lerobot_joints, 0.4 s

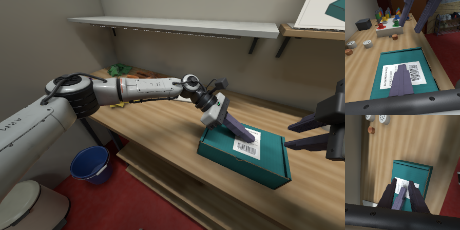R joints 156 55 -120 140 -78 85 7, 365 -248 986, 48 -17 -86, -80 31 -51, 33. L joints 89 9 -96 74 -33 49 -71, 424 -201 896, -31 -82 -49, -93 36 -1, 0. Torso joints 235. Base. Head 8 42. Camera 152 12 1211, 74 10 -67, 14 -99 0
{"right_j1.pos": 155.9, "right_j2.pos": 55.2, "right_j3.pos": -120.1, "right_j4.pos": 140.3, "right_j5.pos": -78.0, "right_j6.pos": 85.2, "right_j7.pos": 6.8, "right_grip.pos": 26, "left_j1.pos": 89.2, "left_j2.pos": 9.3, "left_j3.pos": -95.9, "left_j4.pos": 74.2, "left_j5.pos": -33.2, "left_j6.pos": 49.0, "left_j7.pos": -71.3, "left_grip.pos": 0, "t1.pos": 235.3, "forward.pos": 0.0, "left.pos": 0.0, "turn_left.pos": 0.0, "pan.pos": 8.0, "tilt.pos": 42.0}

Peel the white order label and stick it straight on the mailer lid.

{"right_j1.pos": 160.5, "right_j2.pos": 90.9, "right_j3.pos": -119.0, "right_j4.pos": 139.8, "right_j5.pos": -77.8, "right_j6.pos": 89.2, "right_j7.pos": -21.2, "right_grip.pos": 31, "left_j1.pos": 90.4, "left_j2.pos": 14.3, "left_j3.pos": -97.8, "left_j4.pos": 85.8, "left_j5.pos": -35.3, "left_j6.pos": 43.4, "left_j7.pos": -67.4, "left_grip.pos": 0, "t1.pos": 234.9, "forward.pos": 0.0, "left.pos": 0.0, "turn_left.pos": 0.0, "pan.pos": 8.0, "tilt.pos": 41.9}
